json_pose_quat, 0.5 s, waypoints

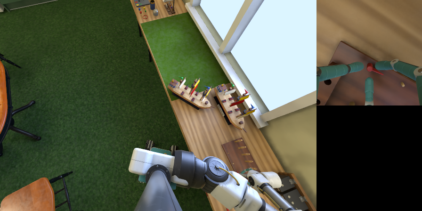R 56 -602 44, -1 0 -100, 86 51 -1, 24, tips 0 -18 199, 16 9 200, -16 9 200. Base. Camera 26 -1 1193, 35 8 -93, 21 -98 -1
{"arm": {"position": [0.056, -0.602, 0.044], "rotation": [0.003, -0.493, -0.870, 0.002], "gripper": 0.024, "thumb": [0.000, -0.018, 0.199], "index": [0.016, 0.009, 0.200], "middle": [-0.016, 0.009, 0.200]}, "base": [0.000, 0.000, 0.000]}

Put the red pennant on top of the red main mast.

{"arm": {"position": [0.057, -0.602, 0.025], "rotation": [0.002, -0.492, -0.871, 0.002], "middle": [-0.017, 0.010, 0.200]}}
